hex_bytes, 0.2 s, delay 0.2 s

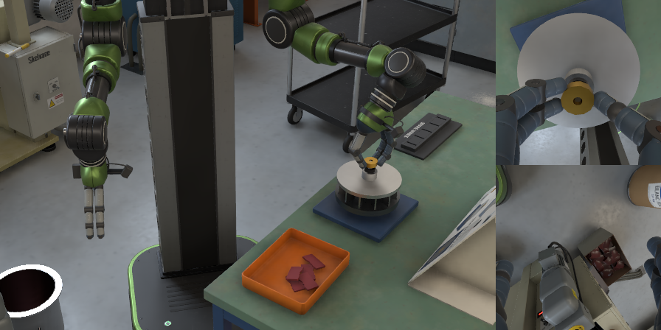R -343 1011 1299, 1 96 -27, 11 -27 -96, 126, tips 0 -75 146, 12 74 147, -12 74 147. L 287 936 1426, 1 100 0, -88 1 -47, 26, tips 0 22 144, 12 -20 146, -12 -21 146. Base. Camera 1084, 0 55 83, 100 0 0

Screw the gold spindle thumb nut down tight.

8008008008008008000008008008008008008008008008007FF8027FC8027FD3F3C87800800800800800800800800800800800800
